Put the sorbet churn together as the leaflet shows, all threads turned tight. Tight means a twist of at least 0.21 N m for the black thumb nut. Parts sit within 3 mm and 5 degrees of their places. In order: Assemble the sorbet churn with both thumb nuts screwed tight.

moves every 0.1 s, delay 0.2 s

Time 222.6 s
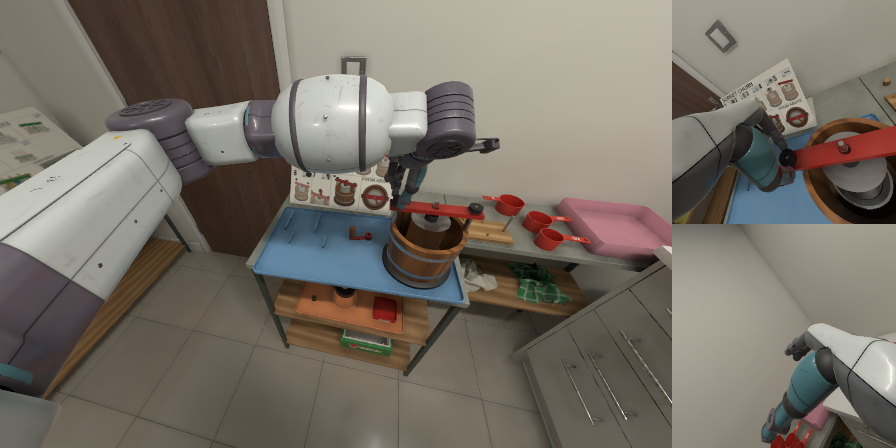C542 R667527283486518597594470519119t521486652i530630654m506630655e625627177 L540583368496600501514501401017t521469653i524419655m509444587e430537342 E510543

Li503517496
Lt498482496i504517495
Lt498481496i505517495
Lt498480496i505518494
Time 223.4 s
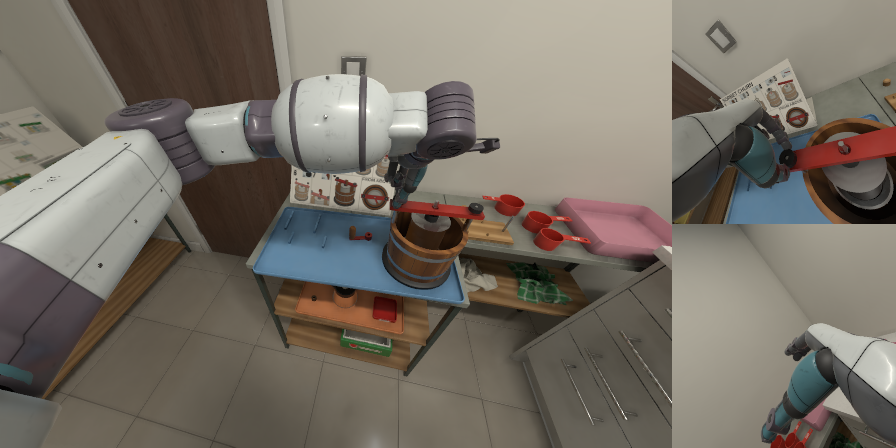C542 R667527283486518597594470519119t521486652i530630654m506630655e625627177 L540583368496600501514502401009t511463653i534423655m509444587e430537342 E510543

Lt497497500i504504499
Lt496501500i503501499
Lt495502500i503499499
Lt499504500i500497500
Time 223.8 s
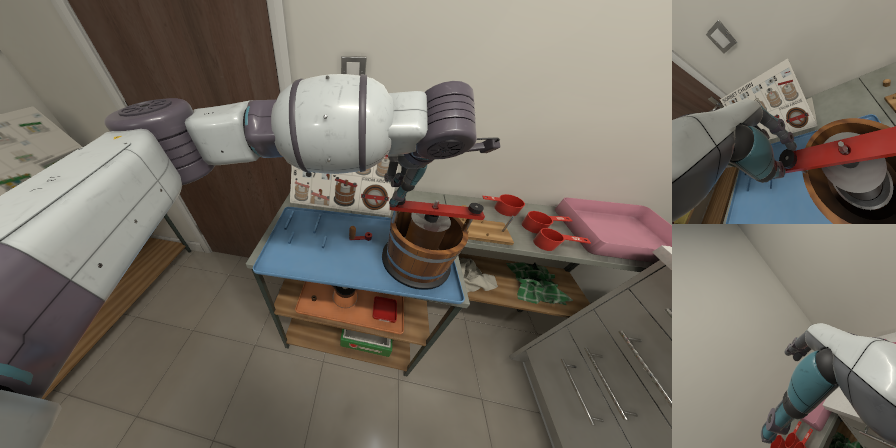C542 R667527283486518597594470519119t521486652i530630654m506630655e625627177 L540583368497600501514502401002t505458653i541427655m509444587e430537342 E510543

Lt507508500i493493500
Lt515510500i486491500
Lt517509500i483493500
Lt512503500i488499500
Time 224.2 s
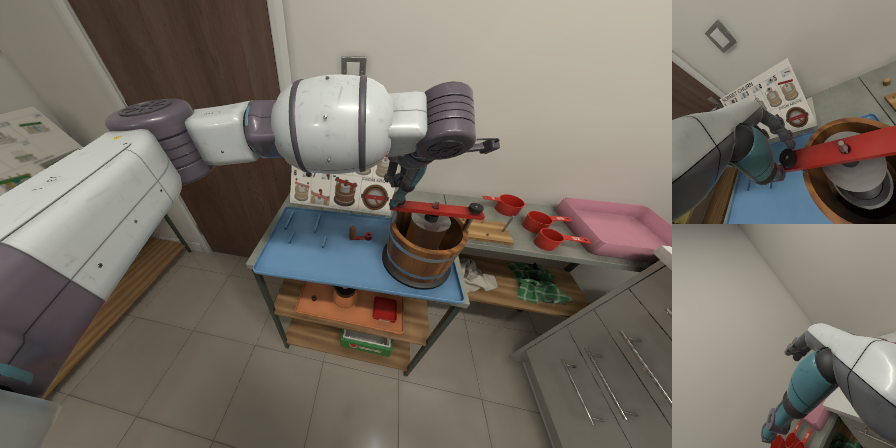C542 R667527283486518597594470519119t521486652i530630654m506630655e625627177 L540583368496600501514501401011t507464653i538422655m509444587e430537342 E510543

Lt507493499i495508499
Lt503484497i500516497
Lt503482496i502517496
Lt499483496i503517495
